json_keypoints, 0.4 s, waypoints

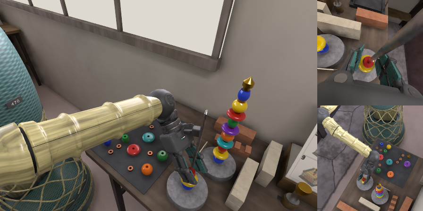R 912 -15 125, 59 -30 -75, -44 -90 1, 42. Camera 895 -329 605, -24 75 -61, 94 33 3
{"arm": {"points": [841.3, 20.7, 215.4, 925.8, 12.7, 125.1, 898.2, -42.9, 125.6]}}

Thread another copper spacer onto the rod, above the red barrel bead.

{"arm": {"points": [798.2, 49.9, 226.8, 879.9, 38.8, 135.7, 856.8, -8.4, 135.9]}}
